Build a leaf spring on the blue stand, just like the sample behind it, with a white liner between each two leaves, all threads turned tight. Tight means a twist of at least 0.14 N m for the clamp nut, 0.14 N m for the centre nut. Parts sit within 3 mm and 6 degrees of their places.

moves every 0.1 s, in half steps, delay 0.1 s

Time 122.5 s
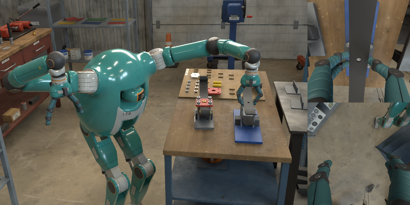C525 R404668585500600500573500569126t500425646i512574647m488574647e346642618 L609691655499600502599502484039t500528645i512473646m488472646e577640720

L498504501
L497506499
L500506500
L500504500i500523492m500522494
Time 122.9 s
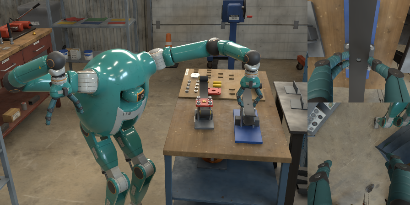C525 R404668585500600500573500569126t500425646i512574647m488574647e346642618 L609694655499600502599502484039t500528645i512473646m488472646e578641720

L498504501
L498506501
L500506500
L500506500
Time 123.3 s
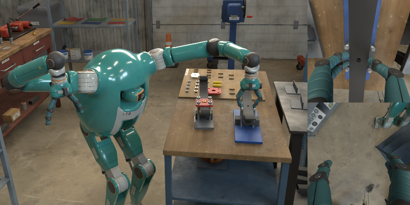C525 R404668585500600500573500569126t500425646i512574647m488574647e346642618 L609696655499600502599502484039t500528645i512473646m488472647e578642721

L498506501
L498504501
L498504501
L498504501
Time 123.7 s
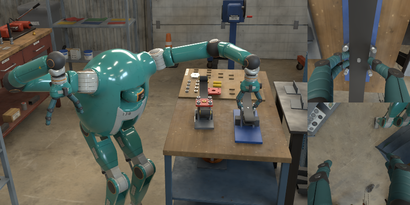C525 R404668585500600500573500569126t500425646i512574647m488574647e346642618 L609699655499600502599502484039t500528645i512473646m488472647e578643721

L498506501
L500494500
L500494500
hold
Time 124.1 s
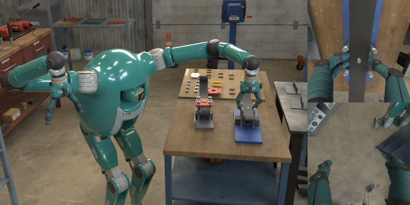C525 R404668585500600500573500569126t500425646i512574647m488574647e346642618 L609699655499600502599502484039t500528645i512473646m488472647e578643721

hold
hold
hold
hold
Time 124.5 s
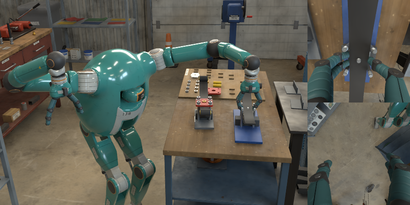C525 R404668585500600500573500569126t500425646i512574647m488574647e346642618 L609699655499600502599502484039t500528645i512473646m488472647e578643721

L498494501496500500500
L499494503489500500500
L499496503489500500500
L499500503
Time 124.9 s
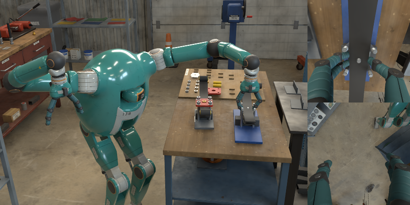C525 R404668585500600500573500569126t500425646i512574647m488574647e346642618 L609699655499600499599501484039t500528645i512473646m488472647e579643723

L498504501
L498506501
L498506501
L500494500
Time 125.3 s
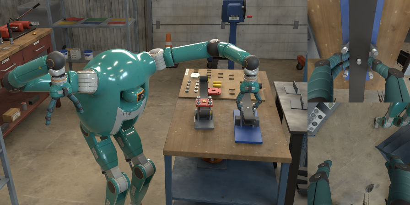C525 R404668585500600500573500569126t500425646i512574647m488574647e346642618 L609700655499600496599501484039t500528645i512473646m488472647e579644725

L500494500
hold
hold
hold
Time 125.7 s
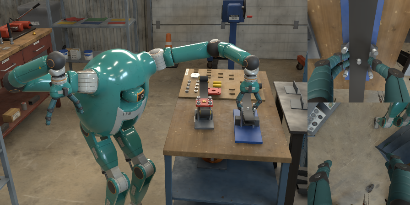C525 R404668585500600500573500569126t500425646i512574647m488574647e346642618 L609700655498600497599501484039t500529645i512473646m488473647e579644725

hold
Lt500473490i500522493m500521493
L498500501t500487496i500511497m500510497
Lt500501500i500500501m500500501
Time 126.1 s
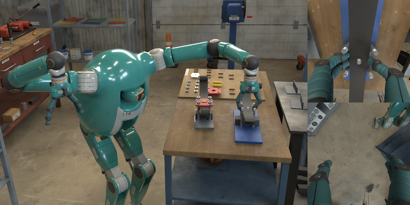C525 R404668585500600500573500569126t500425646i512574647m488574647e346642618 L609700655499600497599501484039t500529645i512473646m488473647e579644725

Lt500502500i500498500m500498500
Lt500502500i500497500m500497500
Lt500503500i500495500m500496500
Lt500503500m500496500
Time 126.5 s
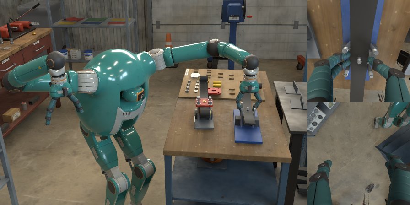C525 R404668585500600500573500569126t500425646i512574647m488574647e346642618 L609700655499600496599501484043t500531645i512471646m488471647e579644725

Li500497500m500496500
Lt500502500i500498500
hold
Li500499500
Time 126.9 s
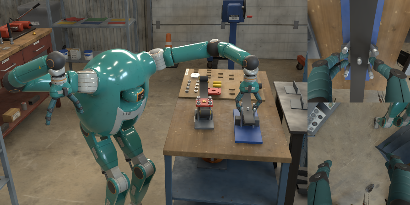C525 R404668585500600500573500569126t500425646i512574647m488574647e346642618 L609700655499600496599501484051t500534645i512467646m488466647e579644725

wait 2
L500476500
L500450500
L500436500
L500438500
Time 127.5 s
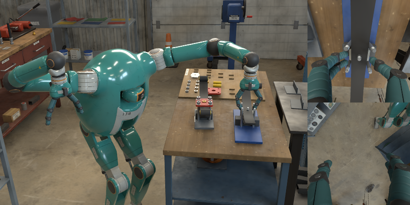C525 R404668585500600500573500569126t500425646i512574647m488574647e346642618 L609695655499600496599501484051t500535645i512467646m488466647e579642725

L500450500
L500466500
L500482500
hold
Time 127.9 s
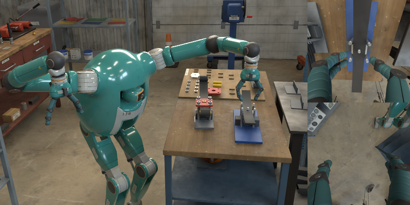C525 R404668585500600500573500569126t500425646i512574647m488574647e346642618 L609684655499600496599501484051t500535645i512467646m488466647e577638723

hold
hold
B501498504
B504493516
B508486532
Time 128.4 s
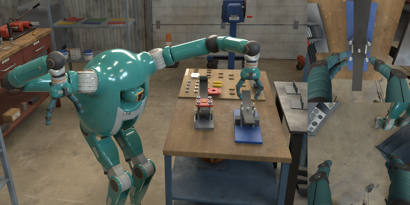C525 R405668584500600500573500569126t500425646i512574647m488574647e346642617 L609683656499600496599501484051t500535645i512467646m488466647e577638723

B512479548
B515474559
B517471565
B517471566
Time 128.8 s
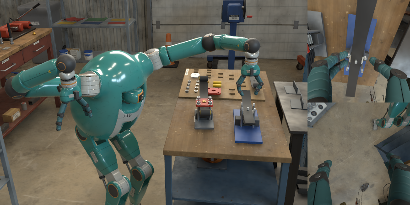C525 R419668571500600500563500578126t500425646i512574647m488574647e357642596 L613683669499600496600500497051t500535645i512467646m488466647e572638732

B516473563
B514477555
B511482543
B506489527
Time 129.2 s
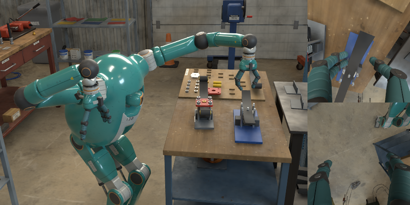C525 R443668556500600500547500588126t500425646i512574647m488574647e377642569 L614683688500600496599500516051t500535645i512467646m488466647e562638743

L500500502 B502496510
hold
hold
hold
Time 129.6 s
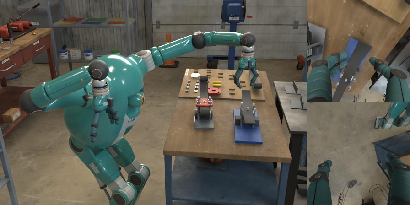C525 R449668553500600500543500590126t500425646i512574647m488574647e383642562 L614683694500600496598501521051t500535645i512467646m488466647e560638745

hold
hold
hold
L492484520500502500500t500505501i500494501m500495500
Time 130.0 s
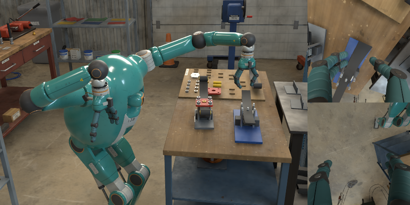C525 R449668553500600500543500590126t500425646i512574647m488574647e382642563 L614683694500600496598501521051t500535645i512467646m488466647e560638745

L483470544500504500500t500508501i500492501m500492500
L472472575500506500500i500493500
L462482601500508502500t500504500
L459490615500508502500
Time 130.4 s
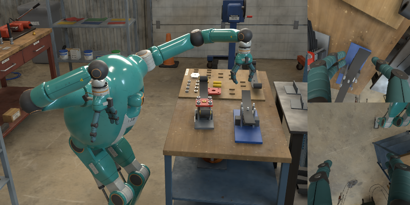C525 R449668553501600500543500590126t500425646i512574647m488574647e382642563 L611679703500600497598500518064t500541646i512460647m488460647e557636754

L455498619502508502500
L453504621502510502500
L455506621500510502500
L455508621500510502500
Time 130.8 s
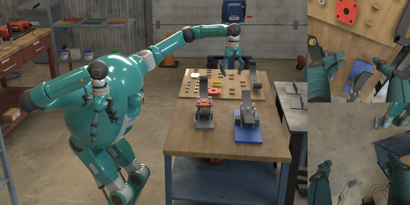C525 R449668553501600500543500590126t500425646i512574647m488574647e382642563 L601678729500600497599500511067t500543646i512459647m488459647e545637776

L455510621502510500500
L455512621502508500500
L455516621502508502500
L455518621502510502500
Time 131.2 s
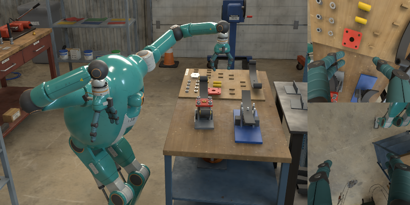C525 R449668553501600500543500590126t500425646i512574647m488574647e382642563 L591681755500600498600500505067t500543646i512459647m488459647e528638793

L455520619502510502500e427512542
L455522619502508502500
L457524619502508500500
L455528621502510500500
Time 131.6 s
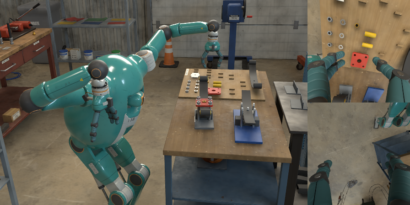C525 R449668553501600500543500590126t500425646i512574647m488574647e382642563 L581685781499600498600501497067t500543646i512459647m488459647e511640802

L455530617502510500500e442510517
L455534617502508502500e452512513
L457538615502508502500e462514511
L460542605502508500500
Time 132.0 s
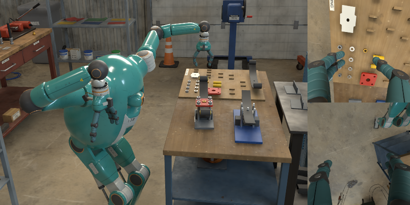C525 R449668553500600500543500590126t500425646i512574647m488574647e382642563 L571692807498600499600501491067t500543646i512459647m488459647e498642806

L466544589502508500500
L474544569502508500500
L481544550502506500500
L489538530
